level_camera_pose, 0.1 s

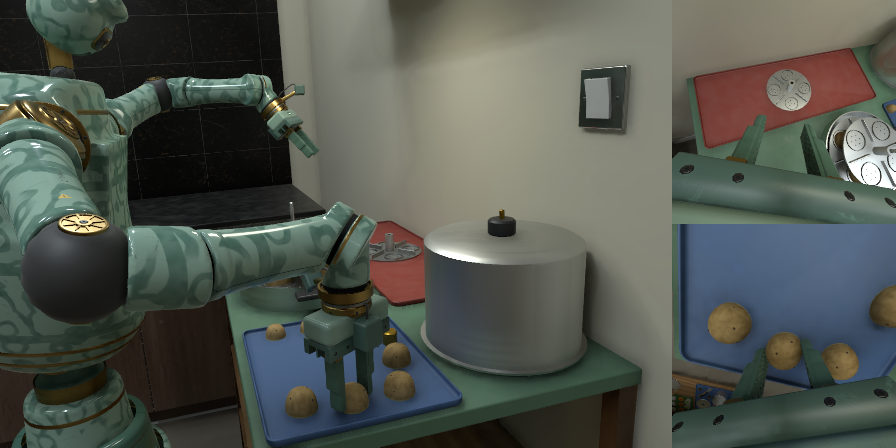R -3 377 601, 0 100 0, 70 0 71, 40. L -73 132 1323, 63 76 -14, -22 0 -97, 44. Base. Camera 399, -2 24 97, 100 6 0
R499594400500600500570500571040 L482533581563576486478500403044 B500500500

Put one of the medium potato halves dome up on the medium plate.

R499594400500600500570500571030
